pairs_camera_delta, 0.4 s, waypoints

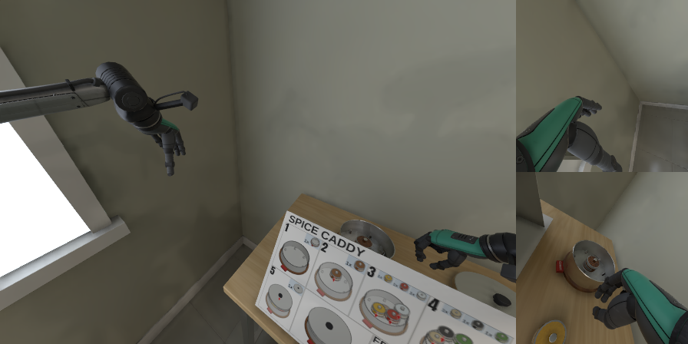R 499 260 504, -1 83 56, -49 -49 72, 13, tips 15 33 124, 24 61 125, 6 61 125, -10 40 66, -22 39 59. L -229 -32 482, 0 85 52, 15 52 -84, 96, tips 15 12 123, 21 -106 124, 4 -106 125, -13 -107 122, -28 -104 102. Base. Camera 1464, 0 -85 -53

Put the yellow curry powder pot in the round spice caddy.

R: position x=-1 y=+76 z=-45 rotation rx=-0.7 ry=-10.4 rz=-5.7 grip=+1 thumb thumb_x=+0 thumb_y=-1 thumb_z=+0 middle middle_x=+0 middle_y=+0 middle_z=+0 ring ring_x=+0 ring_y=+0 ring_z=+0 little little_x=+0 little_y=+0 little_z=+0 | L: position x=+0 y=+0 z=+0 | base forward=+0 left=+0 turn_left=+0.0
